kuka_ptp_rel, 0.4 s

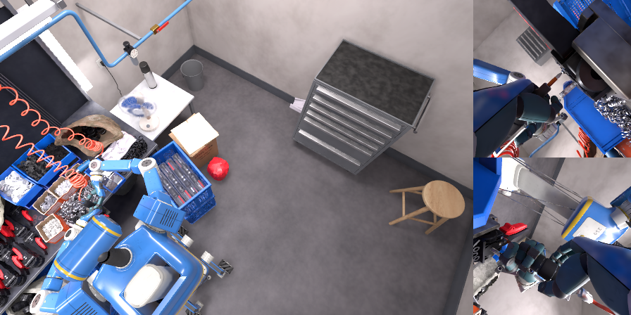R joints 55 39 -56 68 -34 92 1, 518 -17 169, -1 98 -22, -100 -1 0, 37, tips 14 19 125, 21 72 126, 3 71 125. L joints 41 44 -65 96 -6 20 -28, 563 -49 112, 78 -62 -5, 62 79 1, 0, tips 35 -64 103, 20 -37 68, 6 -34 70. Torso joints 561. Base. Camera -360 -236 1559, 25 -33 -91, -81 -59 -1

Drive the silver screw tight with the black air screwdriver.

R: PTP_REL {A1 -0.07, A2 0.13, A3 0.02, A4 0.30, A5 -0.01, A6 -0.15, A7 0.06}
R: GRIP(50.6)
R: SET_thumb({thumb_x -0.6, thumb_y -10.4, thumb_z 0.3})
R: SET_index({index_x -0.2, index_y 8.1, index_z -0.1})
R: SET_middle({middle_x 0.0, middle_y 8.8, middle_z 0.1})
L: PTP_REL {A1 -0.07, A2 0.08, A3 0.03, A4 0.19, A5 0.00, A6 -0.08, A7 -0.06}
